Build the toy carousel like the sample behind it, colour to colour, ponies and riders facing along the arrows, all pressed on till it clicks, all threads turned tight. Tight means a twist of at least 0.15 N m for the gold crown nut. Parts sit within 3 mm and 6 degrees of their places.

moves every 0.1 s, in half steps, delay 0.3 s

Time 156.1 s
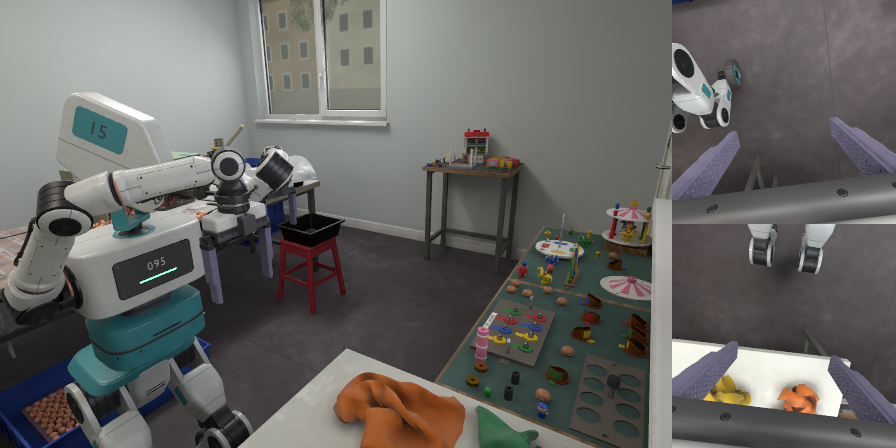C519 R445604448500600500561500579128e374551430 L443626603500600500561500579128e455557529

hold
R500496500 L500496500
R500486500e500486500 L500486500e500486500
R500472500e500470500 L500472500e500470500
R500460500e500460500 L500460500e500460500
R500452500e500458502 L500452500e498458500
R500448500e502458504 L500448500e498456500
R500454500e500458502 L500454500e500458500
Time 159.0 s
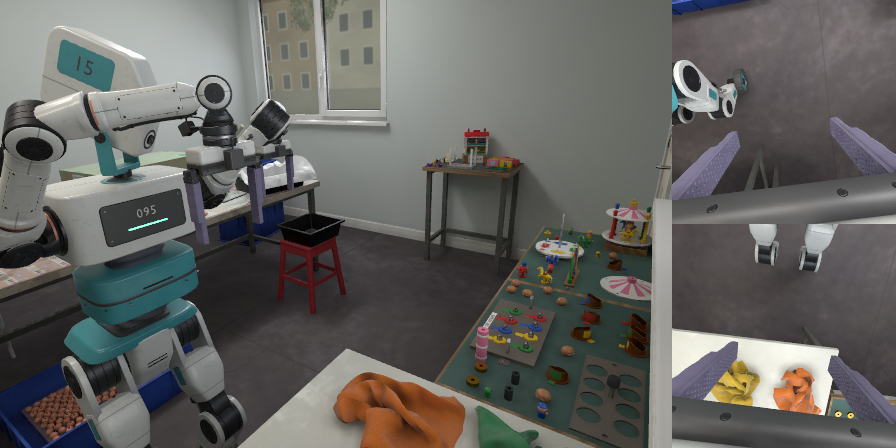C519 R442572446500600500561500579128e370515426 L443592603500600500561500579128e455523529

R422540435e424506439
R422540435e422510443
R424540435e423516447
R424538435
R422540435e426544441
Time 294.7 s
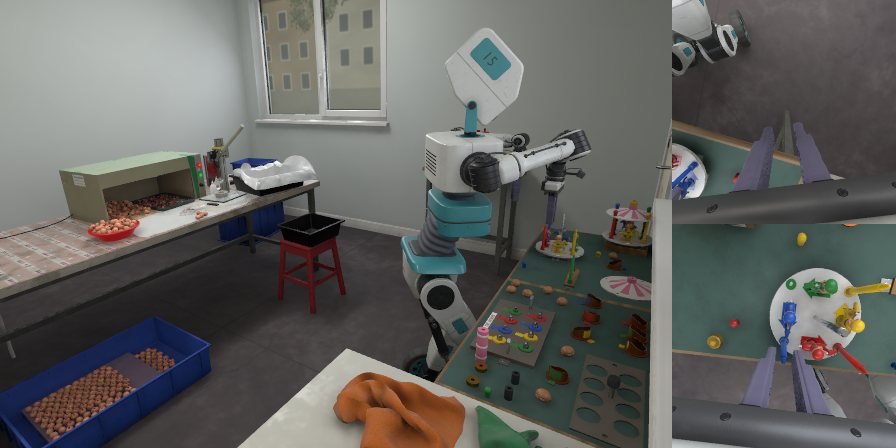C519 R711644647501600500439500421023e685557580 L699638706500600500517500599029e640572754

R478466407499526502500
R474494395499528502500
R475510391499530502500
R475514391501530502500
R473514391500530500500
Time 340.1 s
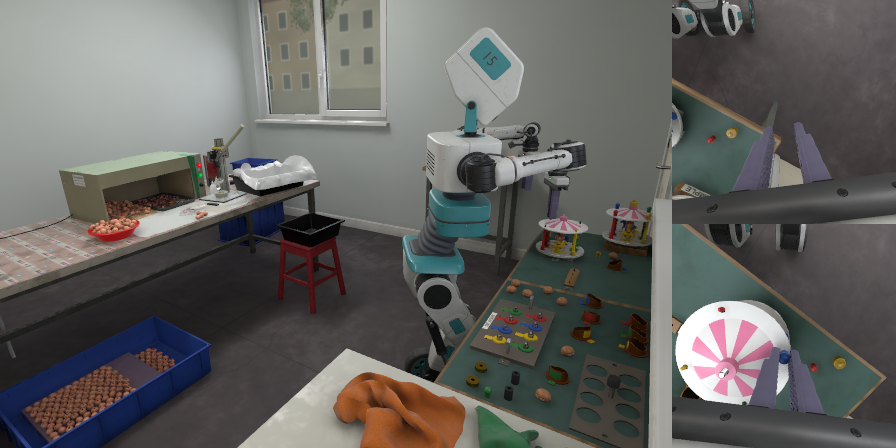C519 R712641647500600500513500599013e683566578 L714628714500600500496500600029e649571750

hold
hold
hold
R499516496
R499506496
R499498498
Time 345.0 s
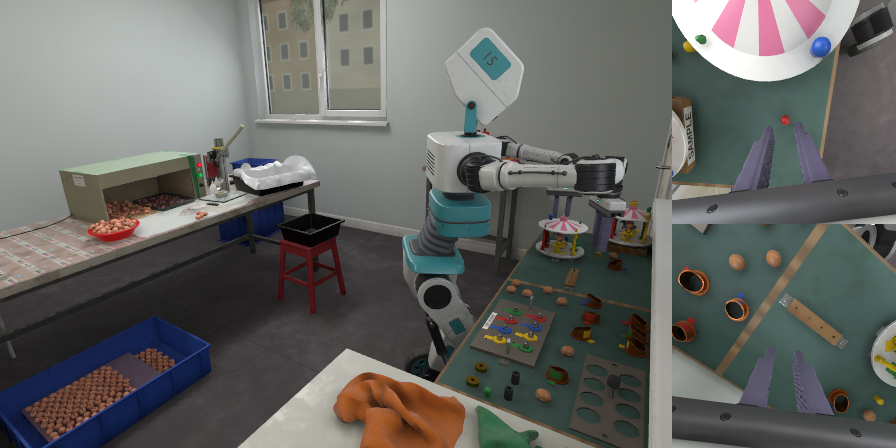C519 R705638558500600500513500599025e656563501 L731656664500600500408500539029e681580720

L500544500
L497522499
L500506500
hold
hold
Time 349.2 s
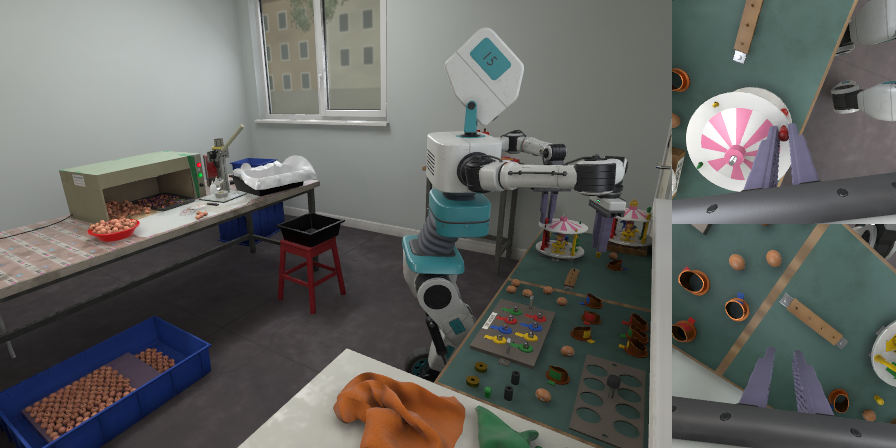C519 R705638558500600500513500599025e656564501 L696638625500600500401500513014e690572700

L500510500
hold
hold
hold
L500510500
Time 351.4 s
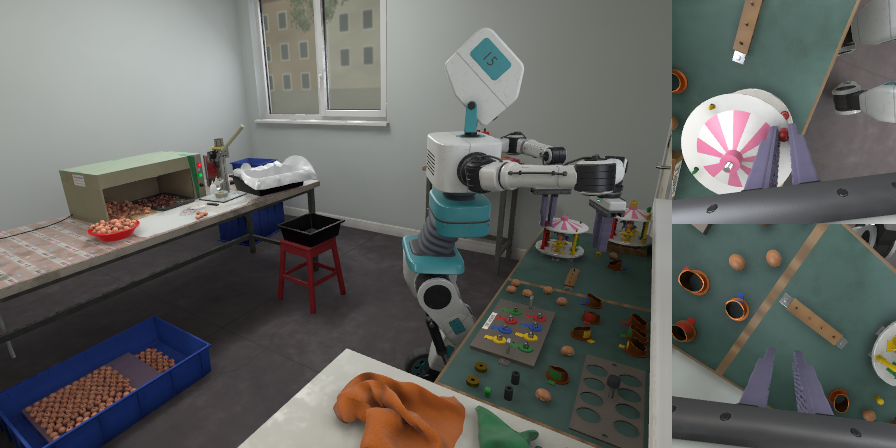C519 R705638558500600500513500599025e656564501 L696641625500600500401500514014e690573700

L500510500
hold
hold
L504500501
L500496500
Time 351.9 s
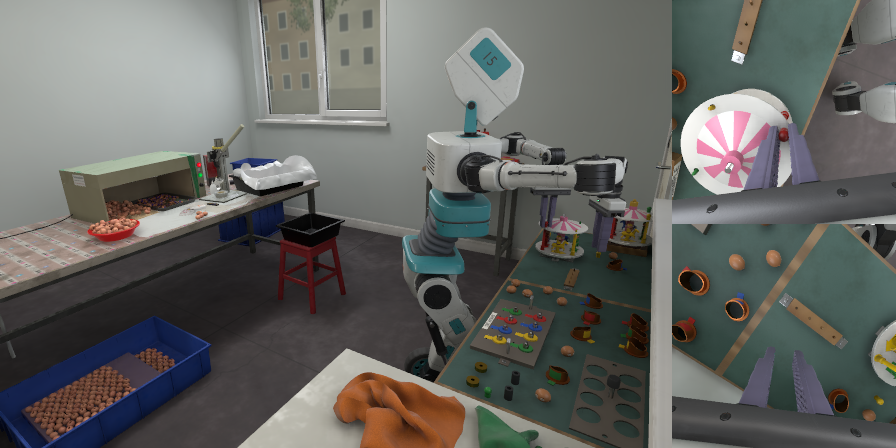C519 R705638558500600500513500599025e656564501 L696642625500600499401500514021e690574700

L501482502
L498464507
L493452528
L484450552
L476464576e471478569
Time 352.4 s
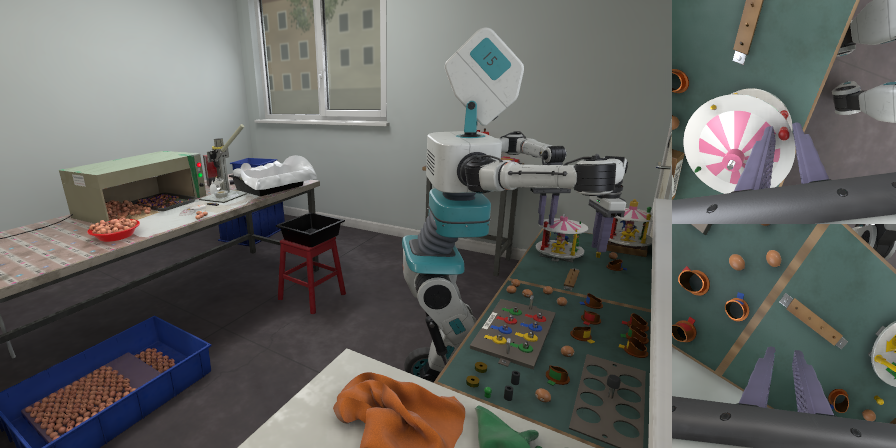C519 R705638558500600500513500599025e656564501 L696639626500600500401500514026e690573700

L472480590e460486581
L470488597e450498589
L470490597e443498585
L472490590
L475490581
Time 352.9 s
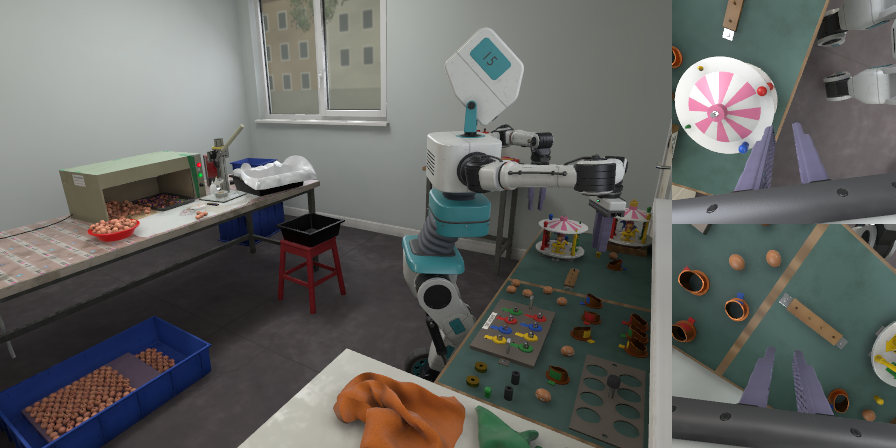C519 R705638558500600500513500599025e656564501 L690629644501600499401501514026e684567716

L482494563
L487496543
L493498522
hold
hold
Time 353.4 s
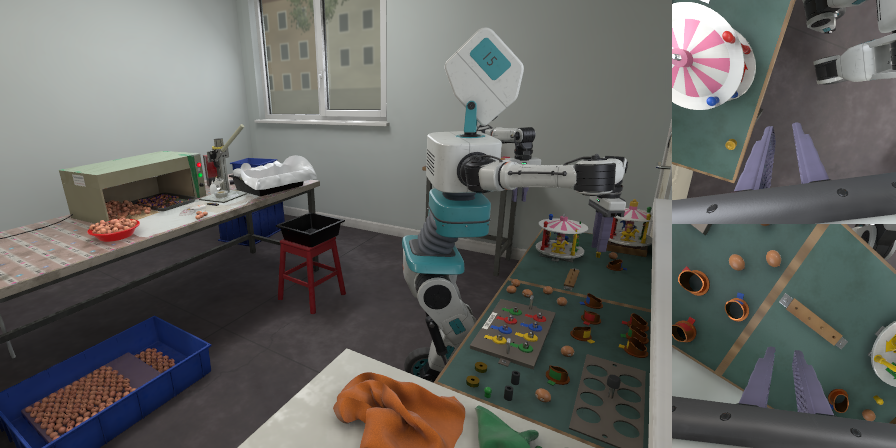C519 R705638558500600500513500599025e656564501 L684627665501600499401501514026e668568737

hold
hold
B500500499
B500500493
B500500483
B500500470
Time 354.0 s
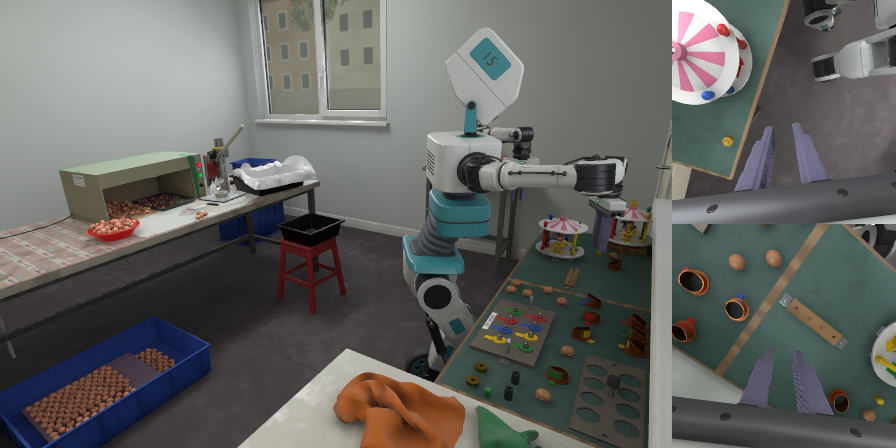C519 R705638558500600500513500599025e656564501 L684626667500600500401500514026e666568739

R499500498 B500500458
B500500447
R499500498 L501500497 B500500439
R499500498 B500500432
R499500498 B500500427
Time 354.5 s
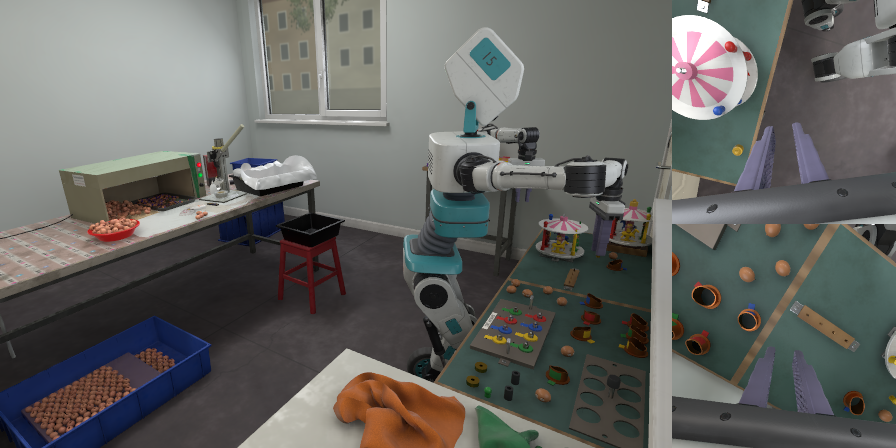C519 R699638549500600500522500598025e646564496 L688626659500600500402500522026e675568733

B500500425
B500500424
B500500426
B500500430
B500500436
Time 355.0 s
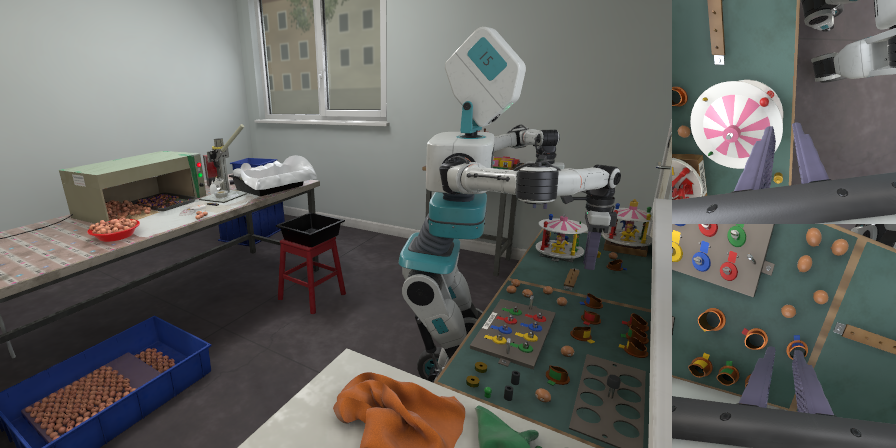C519 R677638525500600500546500589025e612564488 L694627635500600500411500546026e702568709

B500500443
B500500453
L499500502500500500500 B500500464
R502500501 B500500476
L502500501 B500500488
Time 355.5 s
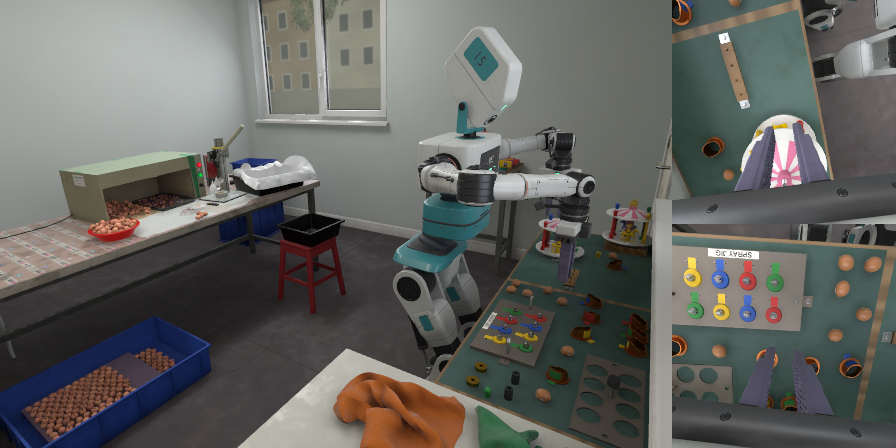C519 R650638508500600500567500574025e577564489 L695627610500600500426500567026e721568680

R502500501 L502500501
R502500501
hold
L500500500
hold
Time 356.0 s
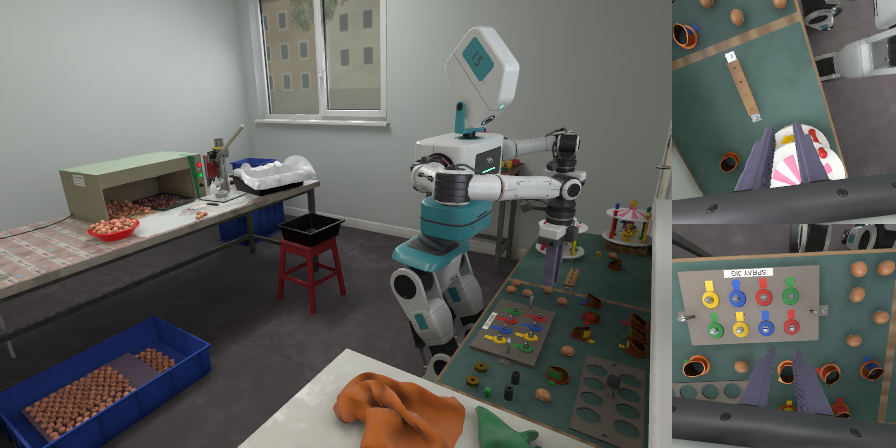C519 R641638505500600500573500568025e567564491 L693626602500600500432500573026e725568670

hold
L520504505500510500500
L544508513500520500500
L569512521500532500500
L587514526500542500500
L599518530500548500500
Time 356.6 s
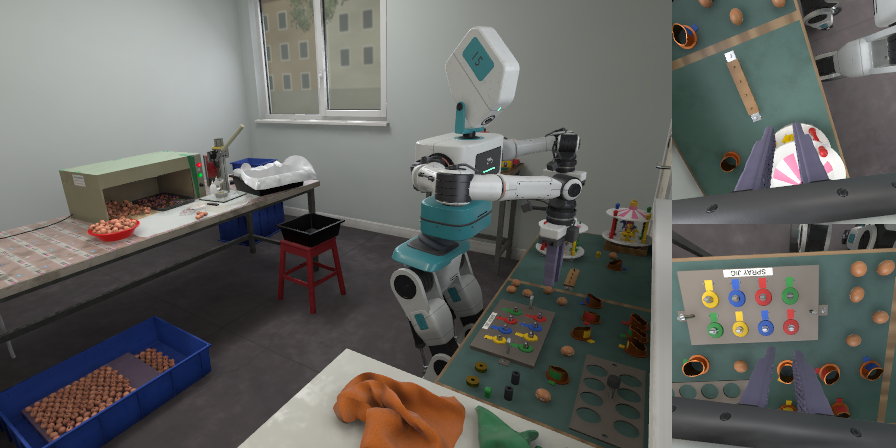C519 R641638505500600500573500568025e567564491 L695627603500600500434500575026e725568671

L605520532500550500500
L607520533501550498500
L605522532499550497500
L600534529499550497500
L592548526501546498500
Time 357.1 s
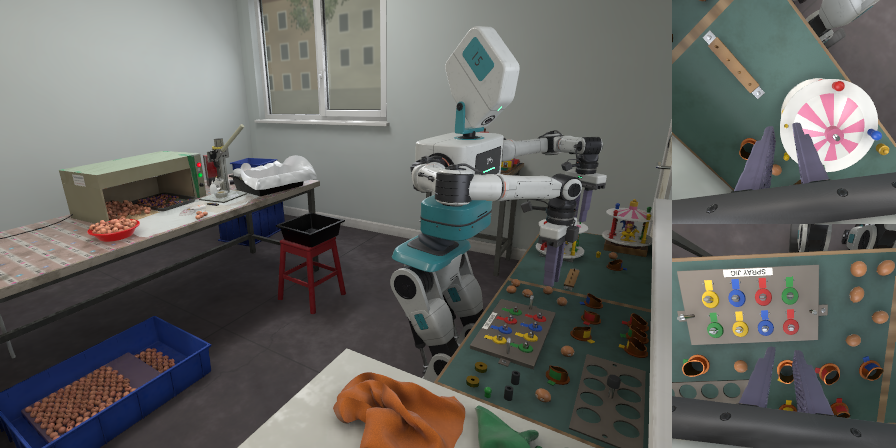C519 R641638505500600500573500568025e567564491 L719631610499600500467500594026e721572684

L570568520501534498500e500512500
L545582514499522497500e500510500
L525572506499512497500e500512500
L509550501
L501526498
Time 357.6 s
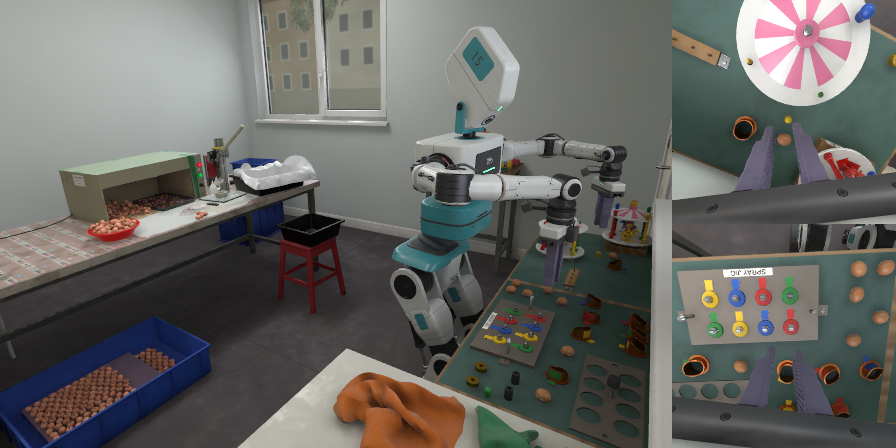C519 R641638505500600500573500568025e567564491 L744643617499600500508500600026e720575688

hold
hold
L498498499500502500500
hold
L500500500500500500500
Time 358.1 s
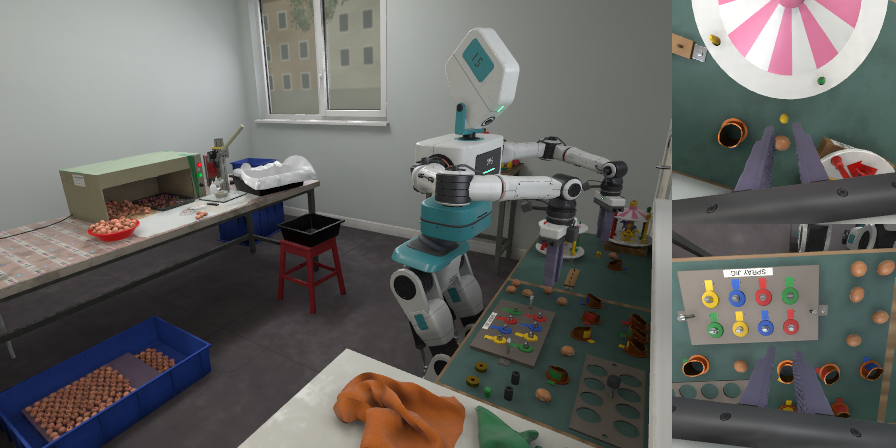C519 R641638505500600500573500568025e567564491 L747654618500600500513500599026e720578687

L500504500
L500518500
L498538499
L497558501
L499570502
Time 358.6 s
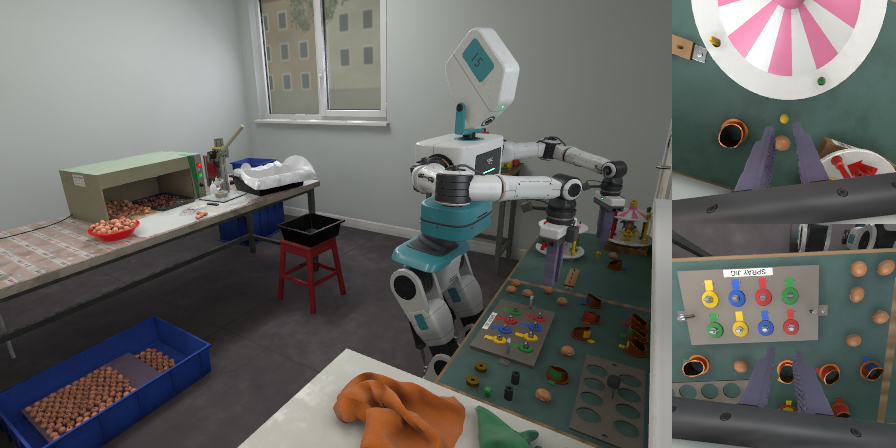C519 R641638505500600500573500568025e567564491 L747655618500600500513500599026e720578687

L499562502
L500544500
L500522500
hold
hold
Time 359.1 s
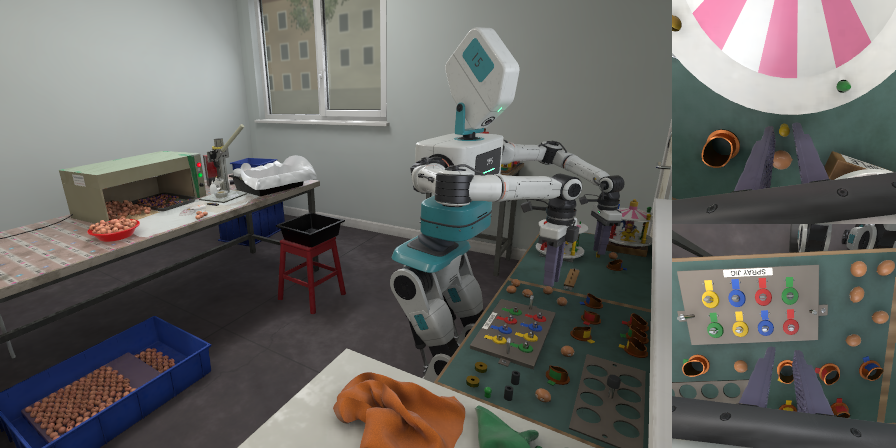C519 R641638505500600500573500568025e567564491 L747669618500600500513500599026e721582685

hold
L500500500500500500474
hold
hold
hold
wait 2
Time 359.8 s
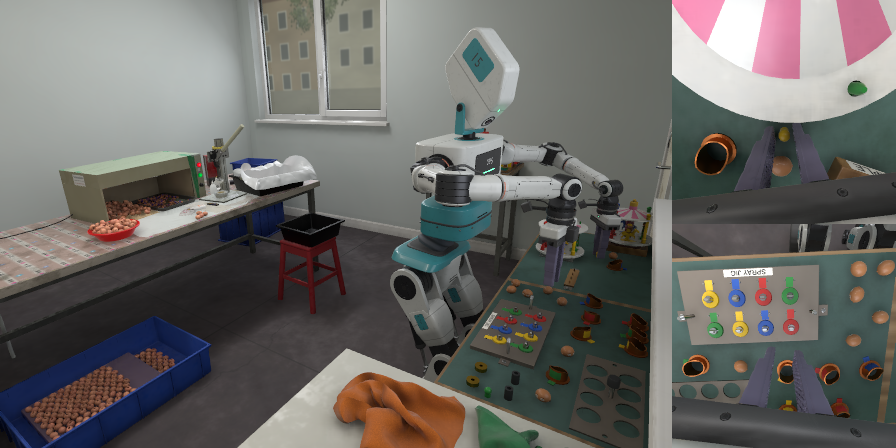C519 R641638505500600500573500568025e567564491 L747672618500600500513500599026e721583685

L500496500
L500480500
L500458500
L500432500
L498410499
L497400498
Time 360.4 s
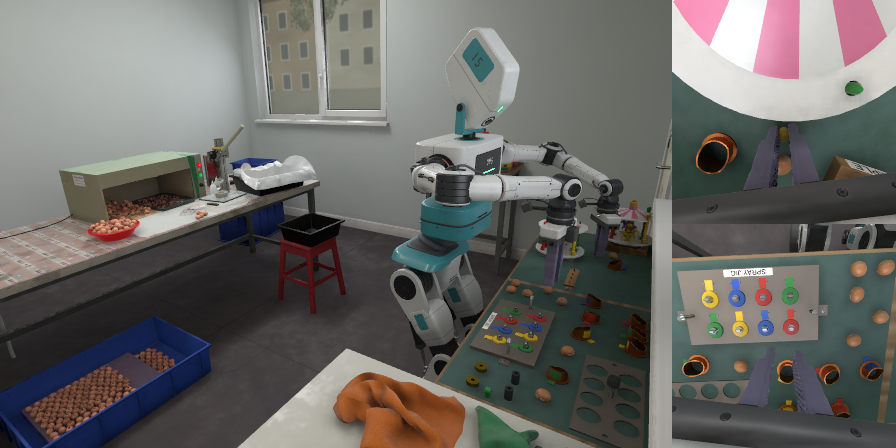C519 R641638505500600500573500568025e567564491 L747670618500600500513500599014e721583685

L489400495
L471414489
L454434483
L440460479e503484495
L434480478
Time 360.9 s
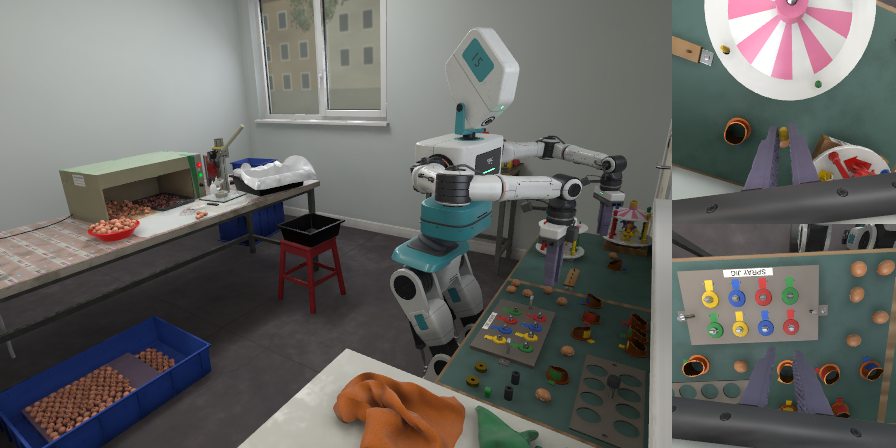C519 R641638505500600500573500568025e567564491 L746647617500600500514500599014e720577688

L432496477
L435504476
L444506480
L457504485
L477502491
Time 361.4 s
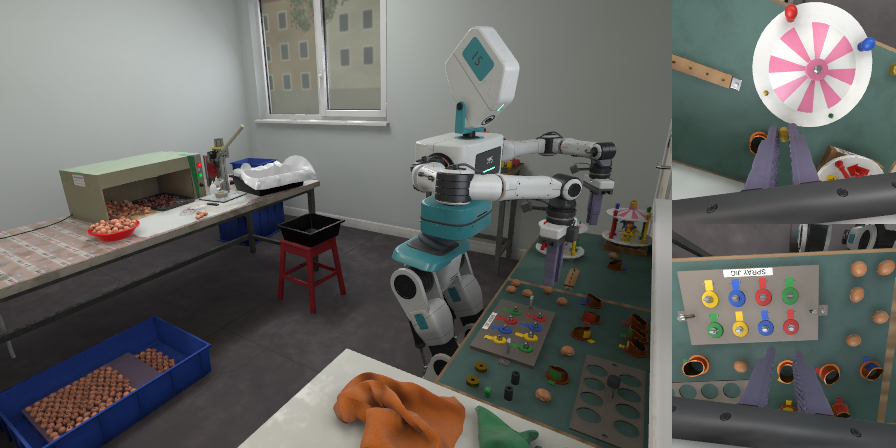C519 R641638505500600500573500568025e567564491 L730637612501600500513500599014e721574687

hold
hold
hold
L487504506
L475506510
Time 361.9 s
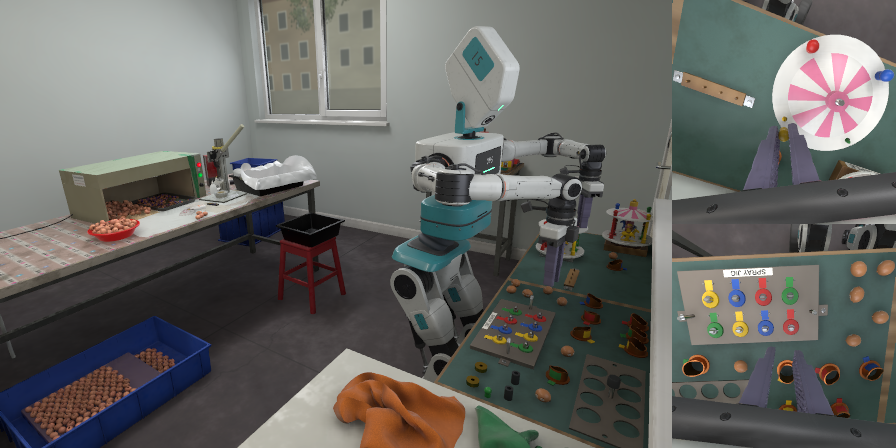C519 R641638505500600500573500568025e567564491 L721637609500600500513500599014e722574684

L481506507
L493506503
L500510500
L500512500
L500510500
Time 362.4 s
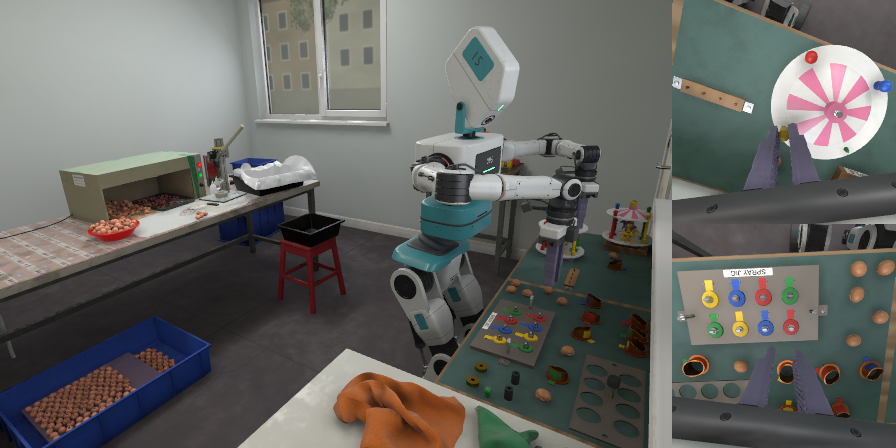C519 R641638505500600500573500568025e567564491 L717638611500600500513500599014e721574685

hold
hold
hold
L500508500
L500518500
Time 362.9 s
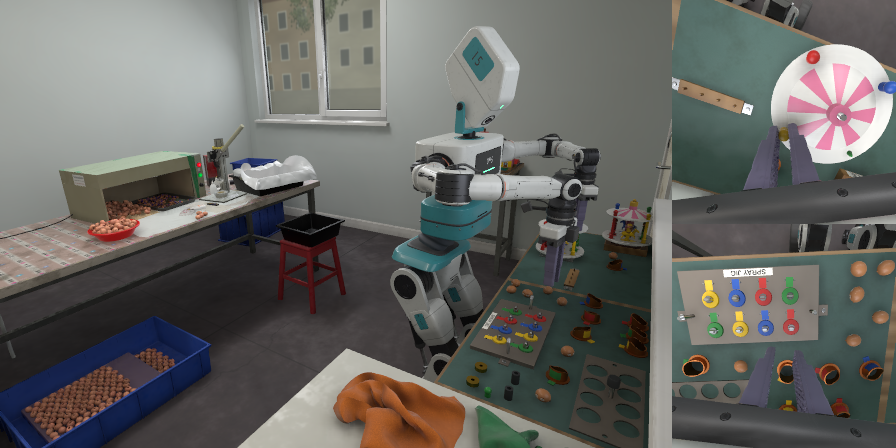C519 R641638505500600500573500568025e567564491 L717641610500600500513500599014e721575685

L500522500
L499530502
hold
L498526503
hold
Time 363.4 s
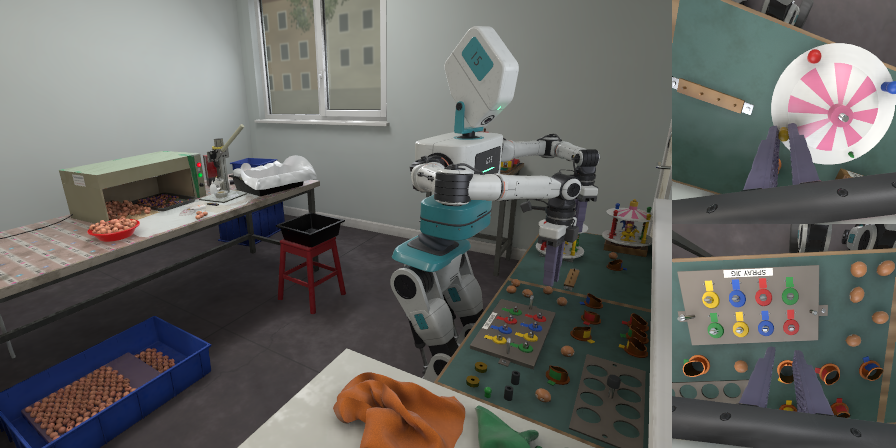C519 R641638505500600500573500568025e567563491 L717642610501600499513501599014e721575685

L500526504
L500524504
L498516503
L498506503
L498496503
L499490502
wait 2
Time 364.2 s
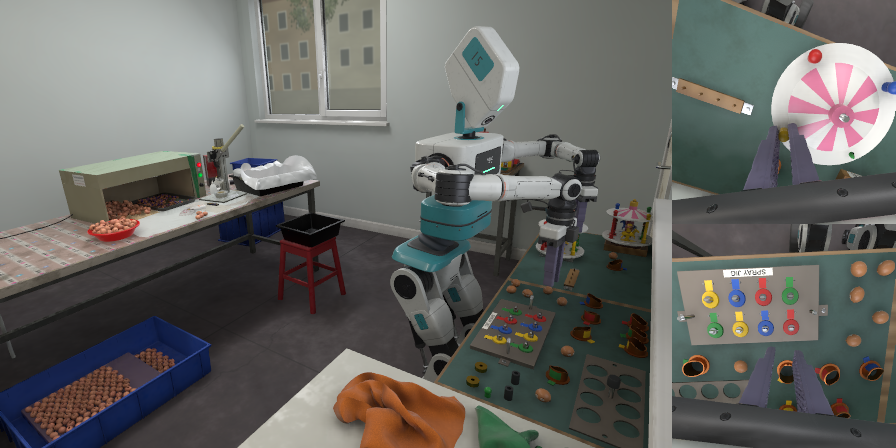C519 R641638505500600500573500568025e567564491 L717642610500600500513500599014e721576685

hold
R486504484500506500500 L500502500500500500512
R471508468500512500500 L500508500
R452514449500520500500 L500506500
R437516435500526500500
R429518425500528500500
